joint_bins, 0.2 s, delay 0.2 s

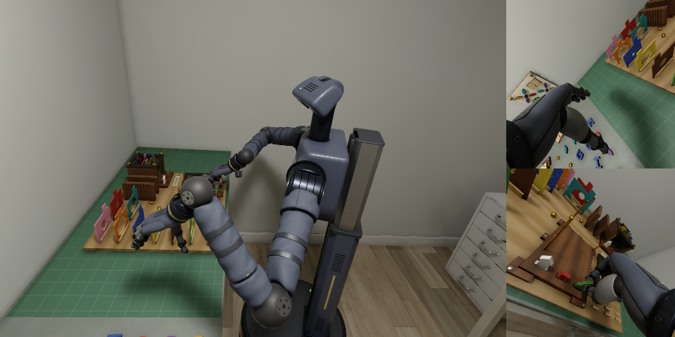R joints 66 45 -85 132 -155 88 -109, 467 -124 75, 16 -14 -98, 97 22 13, 0, tips 15 38 124, 16 55 125, 7 45 63, -10 42 56, -22 41 51. L joints 6 63 35 121 70 -103 14, 407 455 246, 0 0 -100, -100 0 0, 96, tips 15 12 123, 21 -106 124, 4 -106 125, -13 -107 122, -28 -104 102. Torso joints 648. Base. Camera 85 956 784, 17 -87 -46, -97 -23 7

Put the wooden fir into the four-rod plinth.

125 130 127 128 123 124 130 0 128 128 128 128 128 128 128 128 128 128 128 128 128 128 128 128 128 128 128 128 128 128 255 128 128 128 128 128 128 128 128 128 128 128 128 128 128 128 128 128 128 128
